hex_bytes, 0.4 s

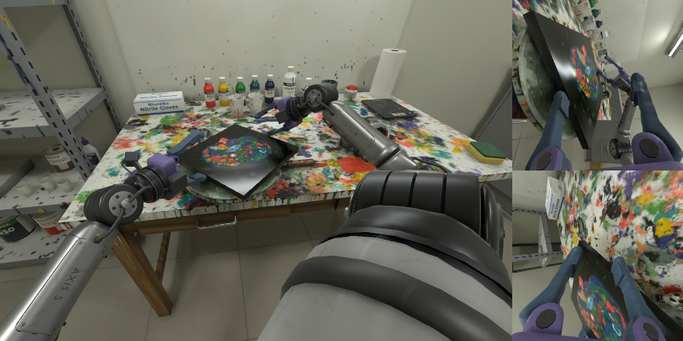R 28 325 661, -66 59 47, 46 81 -37, 50. L -138 301 436, 47 14 87, 7 -99 12, 100. Camera 1202, 0 62 79, 100 0 0

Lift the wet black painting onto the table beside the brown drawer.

7F97CB7DD80080080080F7FF839802800800800000
